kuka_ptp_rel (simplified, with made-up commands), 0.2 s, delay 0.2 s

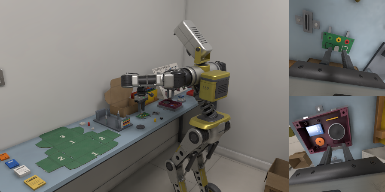R joints 78 36 -91 100 -101 84 -37, 437 -131 70, -1 0 -100, 98 19 0, 33. L joints 86 50 -106 109 -99 73 -107, 407 207 49, 0 0 -100, -21 98 0, 32. Torso joints 391. Base. Camera -900 1265 727, 73 -61 -32, -64 -77 0

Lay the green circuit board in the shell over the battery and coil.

R: PTP_REL {A1 -0.82, A2 -0.26, A3 -0.46, A4 -0.59, A5 -0.78, A6 -0.87, A7 -0.58}
R: GRIP(22.8)
L: PTP_REL {A1 -0.48, A2 -0.38, A3 -0.15, A4 -0.54, A5 -0.32, A6 -0.42, A7 -0.54}
